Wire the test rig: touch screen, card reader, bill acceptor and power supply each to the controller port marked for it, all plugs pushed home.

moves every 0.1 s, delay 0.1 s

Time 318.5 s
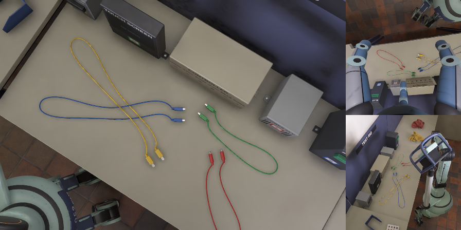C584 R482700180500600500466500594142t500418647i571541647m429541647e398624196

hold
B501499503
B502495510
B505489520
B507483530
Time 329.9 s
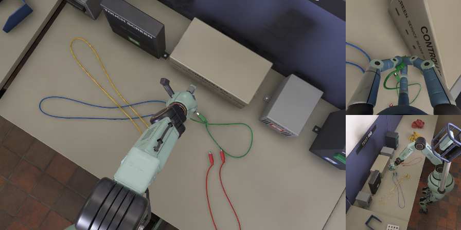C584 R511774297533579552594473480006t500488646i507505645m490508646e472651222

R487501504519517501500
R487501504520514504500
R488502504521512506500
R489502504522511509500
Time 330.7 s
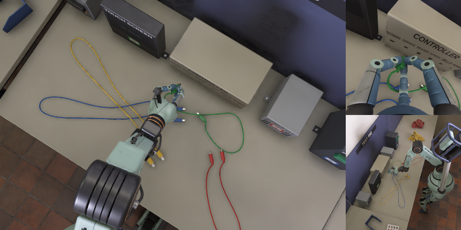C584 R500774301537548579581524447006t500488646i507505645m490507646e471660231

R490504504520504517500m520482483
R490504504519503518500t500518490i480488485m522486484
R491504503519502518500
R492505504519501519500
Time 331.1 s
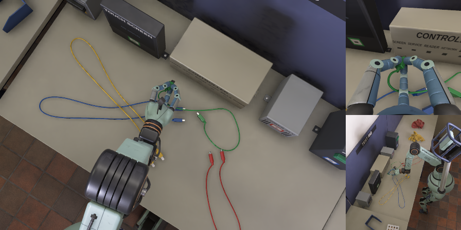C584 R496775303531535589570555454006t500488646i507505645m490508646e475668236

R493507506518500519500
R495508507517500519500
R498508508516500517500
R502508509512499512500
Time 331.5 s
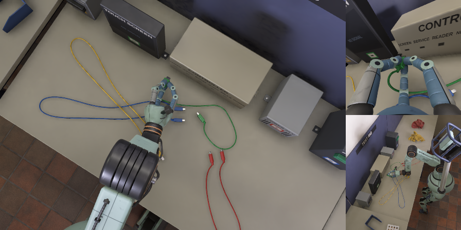C584 R494779307523517596548583474005t500488646i507504645m491508646e479680241

R504508509508499507500
R503505506504500504500
R501503503502500502500
hold
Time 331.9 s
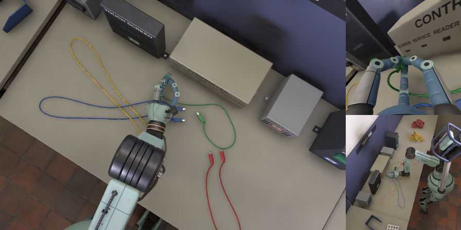C584 R495780309521513597544587479005t500488646i507504645m491508646e481686242

hold
hold
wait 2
R505504506501501498500
R509507511503502497500
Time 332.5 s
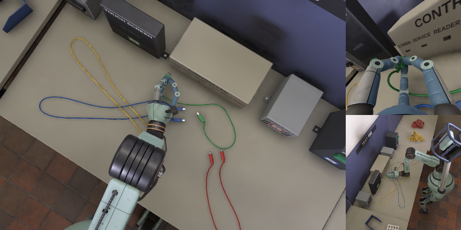C584 R496781310522512597545587479005t500488646i507504645m491508646e481688243

R509507513502501497500
R508504513501501498500
R506502509
R504501506
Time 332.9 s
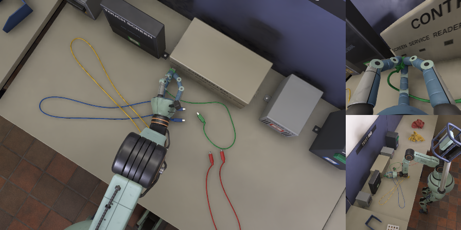C584 R499783315524509597547586481005t500488646i507504645m491508646e482692244

R503500504501500499500
R502500502
R502500501500499498500
R502500501499498497500
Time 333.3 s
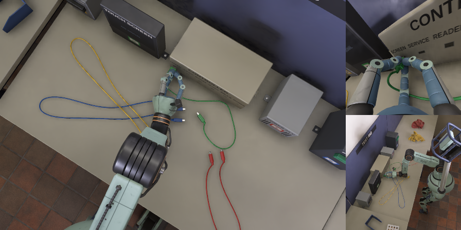C584 R500783316523508597549585481003t500489646i505503643m491509645e482693244

R501500502500499500500
R500500503502500504500
hold
R501500503500500500500
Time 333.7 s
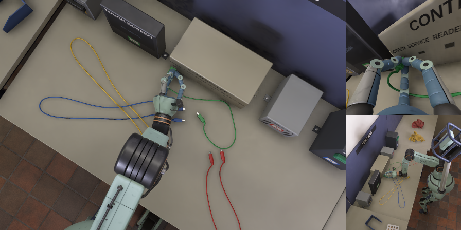C584 R500783316522507597547587483003t500489646i505503643m491509645e483693244

hold
R500500503500500499500
hold
hold
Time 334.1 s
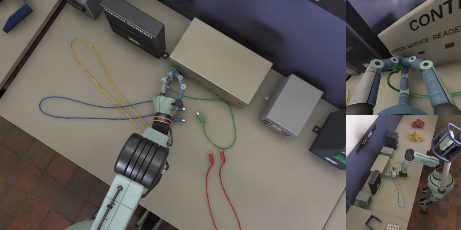C584 R500783316523507597548586482003t500489646i505503643m491509645e483693244

R500500503497503497500t500520488i480488484m524482481
R499499504495505494500t500524485i476486479m527480476
R499499504496503495500t500524484i475486478m528480475
R501500504498501500500t500524484
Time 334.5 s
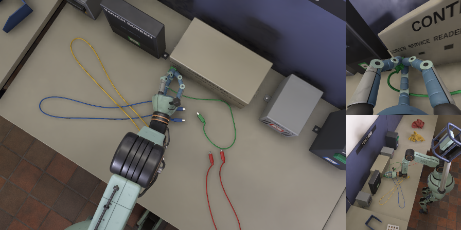C584 R500783316527510596552582476003t500489645i504503643m492509645e480691244

R501502505504501506500
R500503505509503509500
R500502505507503506500
R500501506501503502500
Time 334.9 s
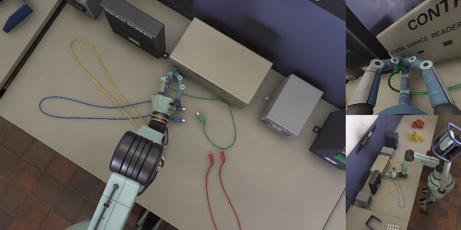C584 R501783316530506595543588481002t500490645i504503643m492510645e480694246

R500499506497501498500
R501499506496498496500
hold
hold
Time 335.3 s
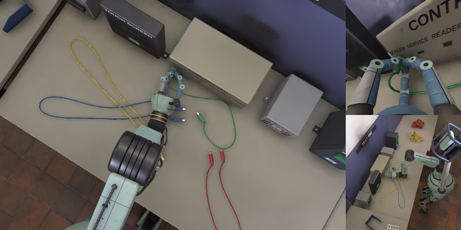C584 R501783317529508595546586478002t500490645i504503643m492510645e479692245

R501501506500500499500
hold
hold
R500501505502502504500
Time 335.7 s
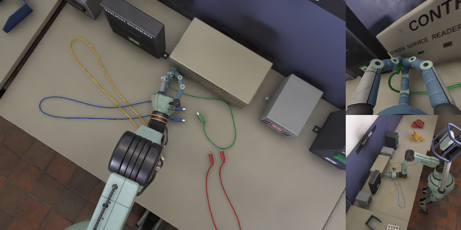C584 R501783317530508595547586478002t500490645i504503643m492510645e479693245

R500502504505504507500
R500503505505505505500
R500502505502505500500
R501499505495502494500
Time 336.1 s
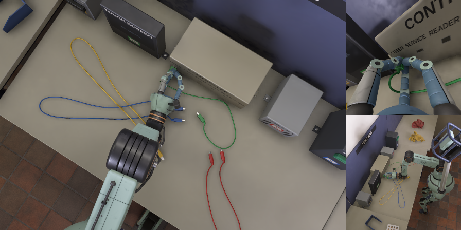C584 R500783317536505593541589480002t500490645i504503643m492510645e477695247

R502498505489498490500
R503499505492497493500
R503501505499497498500
R503502506503499502500
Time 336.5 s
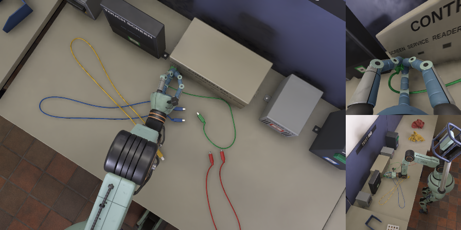C584 R501783317533510594548584475002t500490645i503503643m492510645e478692246

R502502507503502504500
R502501507502502503500
hold
hold
